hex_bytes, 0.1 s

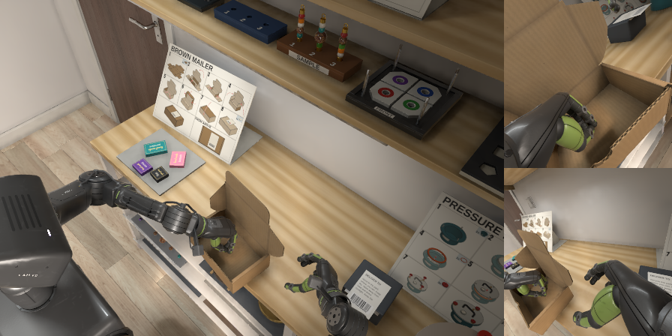R 113 926 456, -63 68 38, 52 0 86, 62, tips 15 7 125, 24 84 125, 6 83 125, -10 40 66, -22 39 60. L -73 1060 603, 12 99 -6, -90 9 -42, 0, tips 14 -40 121, 24 -48 125, 4 -46 122, -10 -42 61, -21 -40 55. Base. Camera 1876, 0 75 66, 100 0 0

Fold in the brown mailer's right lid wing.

80389780074288783E6EE800800800800800800800800800800800800800800800800800800800800800FFF800800800800800800800800800800800800800800800800800800
